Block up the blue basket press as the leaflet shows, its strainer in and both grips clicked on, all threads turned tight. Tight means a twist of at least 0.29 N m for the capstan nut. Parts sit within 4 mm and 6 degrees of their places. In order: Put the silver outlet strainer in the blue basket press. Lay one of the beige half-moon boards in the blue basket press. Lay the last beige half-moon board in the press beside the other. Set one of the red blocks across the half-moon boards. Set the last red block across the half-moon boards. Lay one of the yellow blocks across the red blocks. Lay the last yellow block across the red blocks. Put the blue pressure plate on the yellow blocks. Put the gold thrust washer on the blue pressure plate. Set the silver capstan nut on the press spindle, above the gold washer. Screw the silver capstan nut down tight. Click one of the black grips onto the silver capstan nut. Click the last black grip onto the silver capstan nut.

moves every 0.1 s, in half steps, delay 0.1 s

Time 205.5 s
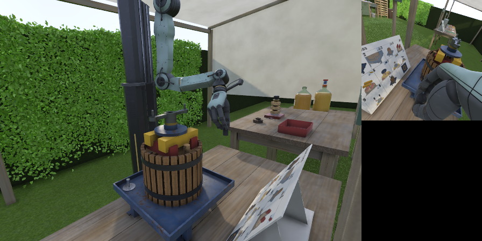C515 R551560447525595479435501424017t520538648i530574650m508574649r487552567e477512524

R454426443498528500500
R454428443498526500500
R452430441498522502500
R450430442498520502500
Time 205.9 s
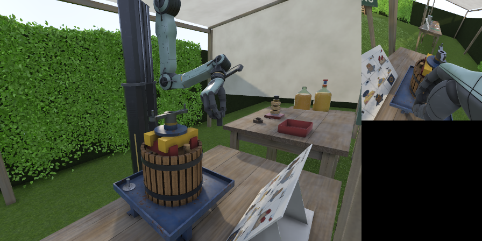C515 R539543433520595474420501440017t520538648i530574650m508574649r487552567e484512521

R448432442498518502500
R444434443500512502500
R440438443
R436442444498502500500
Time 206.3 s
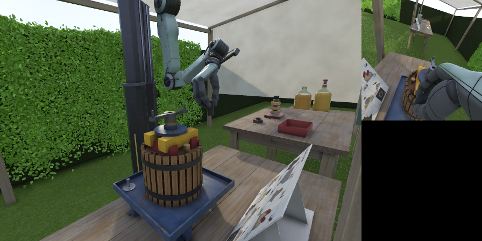C515 R527528420517595473414501449017t520538648i530574650m508574649r487552567e490512514

R432446444
R428450445
R424456446
R418462447
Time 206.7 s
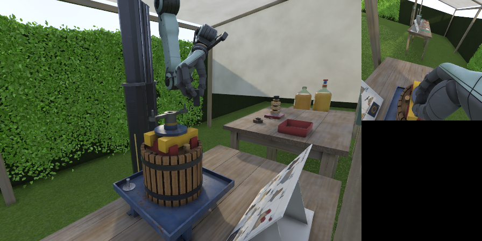C515 R511516408517595473414501449017t520538648i530574650m508574649r487552567e492511507

R414470447
R412478450
R411488454
R412496458
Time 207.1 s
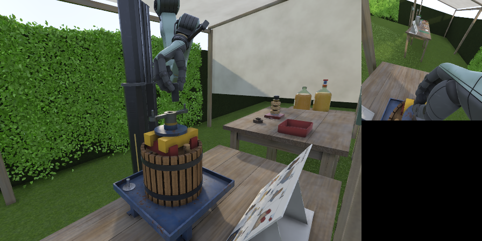C515 R492511396517595473414501449017t520538648i530574650m508574649r487552567e491510499

R421502465
R441508473
R465510486
R487506496
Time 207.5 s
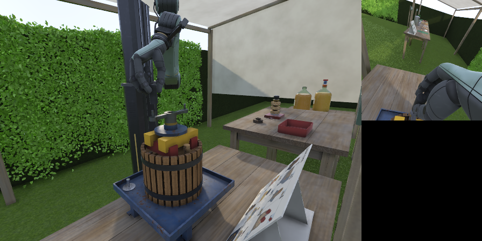C515 R477511389517595472414501449017t520538648i530574650m508574649r487552567e487509494

R498502500
hold
hold
R504512499499502504500
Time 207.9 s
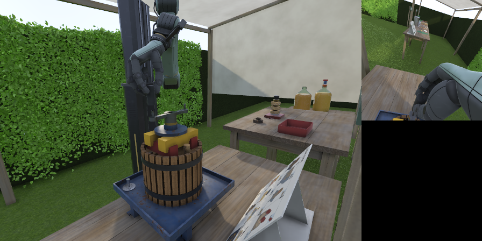C515 R476512389516595472414500449017t520538648i530574650m508574649r487552567e487509494

R506520499499500508500
R504520501501500506500
R502516502
R500516500
